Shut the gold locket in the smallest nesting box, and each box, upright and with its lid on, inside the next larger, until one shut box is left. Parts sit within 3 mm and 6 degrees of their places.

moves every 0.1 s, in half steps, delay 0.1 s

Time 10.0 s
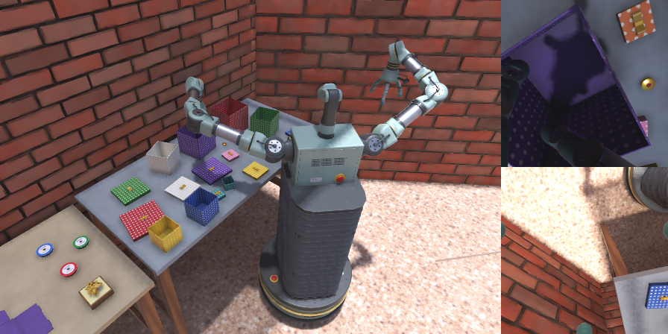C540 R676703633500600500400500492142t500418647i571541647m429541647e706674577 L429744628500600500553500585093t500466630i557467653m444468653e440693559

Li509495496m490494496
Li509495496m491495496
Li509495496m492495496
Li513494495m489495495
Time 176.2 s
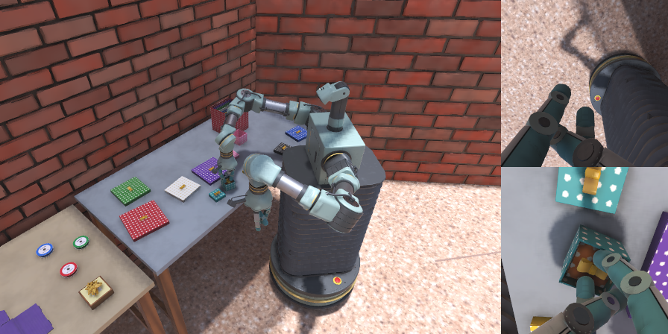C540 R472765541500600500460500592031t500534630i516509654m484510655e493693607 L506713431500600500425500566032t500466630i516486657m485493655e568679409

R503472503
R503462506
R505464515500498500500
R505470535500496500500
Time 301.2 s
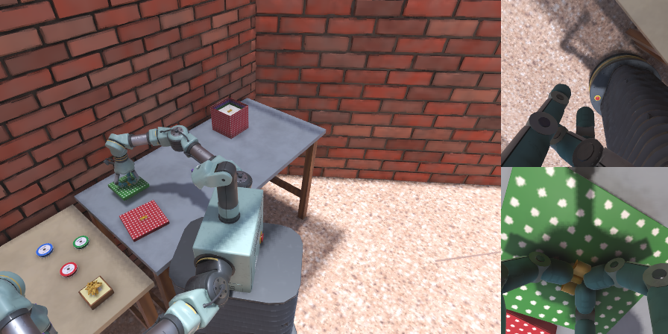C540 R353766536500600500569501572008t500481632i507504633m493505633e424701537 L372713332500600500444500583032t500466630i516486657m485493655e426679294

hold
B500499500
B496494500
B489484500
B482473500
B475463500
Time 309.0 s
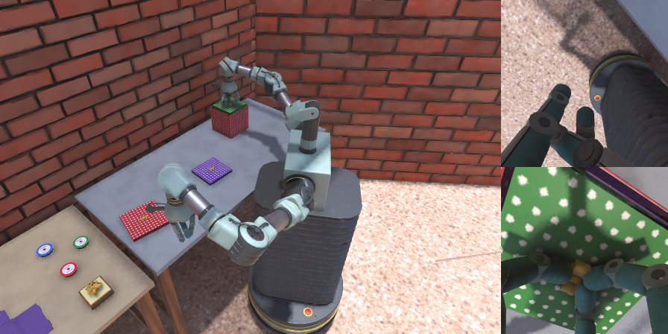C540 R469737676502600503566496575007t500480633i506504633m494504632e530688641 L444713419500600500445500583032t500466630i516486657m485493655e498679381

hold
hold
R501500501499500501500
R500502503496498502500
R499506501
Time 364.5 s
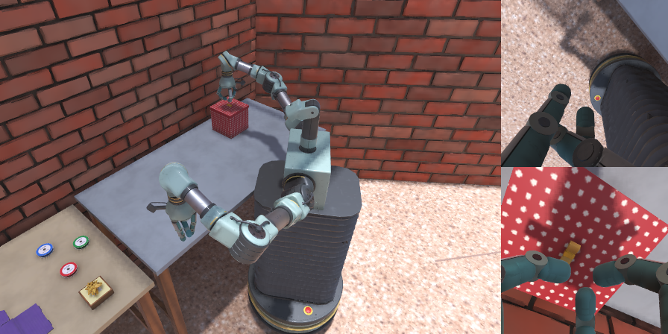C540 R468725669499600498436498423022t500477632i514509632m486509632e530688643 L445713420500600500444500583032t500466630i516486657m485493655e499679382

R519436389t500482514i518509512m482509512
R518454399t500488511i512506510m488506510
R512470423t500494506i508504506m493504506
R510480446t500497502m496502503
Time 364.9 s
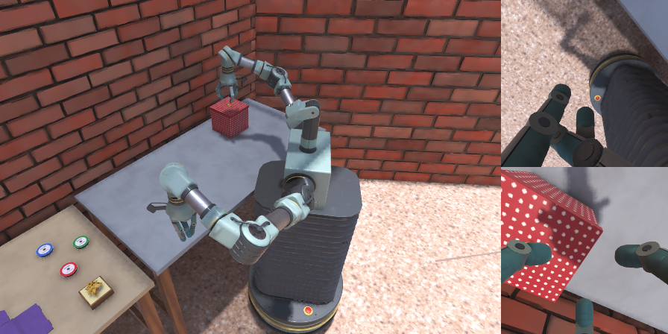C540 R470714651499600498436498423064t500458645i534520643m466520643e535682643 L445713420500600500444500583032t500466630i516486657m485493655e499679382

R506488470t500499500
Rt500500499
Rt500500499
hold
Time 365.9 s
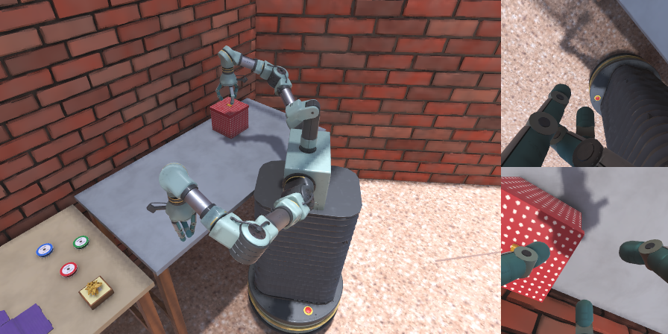C540 R471712646500600498436498423070t500457645i537521645m463521646e536681643 L445713420500600500444500583032t500466630i516486657m485493655e499679382

done
